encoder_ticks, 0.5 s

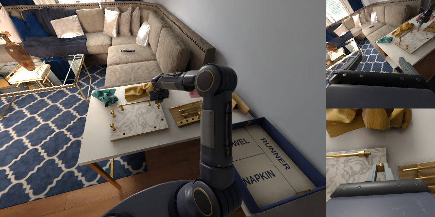R joints -4 43 2 81 -36 43 30, 622 -191 82, 33 -3 -94, -8 -100 0, 20. L joints 38 -9 -17 95 53 77 57, 377 443 370, 81 -40 -42, -56 -73 -38, 110. Torso joints 416. Base. Head -19 47. Camera 47 -25 669, 64 -22 -74, -33 -94 0
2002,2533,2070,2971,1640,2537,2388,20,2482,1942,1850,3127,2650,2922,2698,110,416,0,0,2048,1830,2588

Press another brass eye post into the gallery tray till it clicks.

2005,2531,2069,2976,1640,2535,2387,0,2482,1943,1850,3127,2650,2922,2698,110,416,0,0,2048,1830,2588
